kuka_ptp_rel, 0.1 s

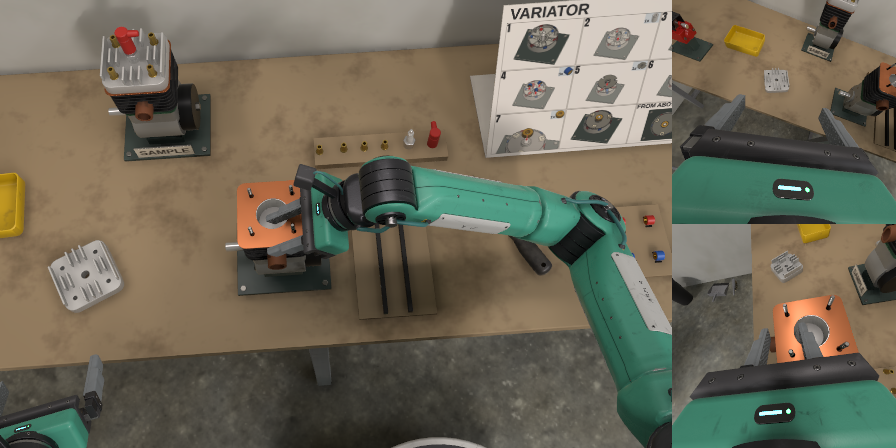R joints 61 30 -48 106 -111 70 1, 639 -20 213, 38 67 -64, 87 -49 1, 42. L joints 46 56 -16 122 -118 86 23, 602 335 292, 74 -23 -63, -29 -96 0, 110. Torso joints 556. Base. Camera 305 87 1113, 31 -20 -93, -55 -83 -1

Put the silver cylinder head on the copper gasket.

R: PTP_REL {A1 0.85, A2 0.77, A3 0.80, A4 0.67, A5 1.27, A6 1.01, A7 0.31}
L: PTP_REL {A1 -1.40, A2 -1.36, A3 -1.59, A4 -1.15, A5 -3.46, A6 -1.94, A7 0.58}
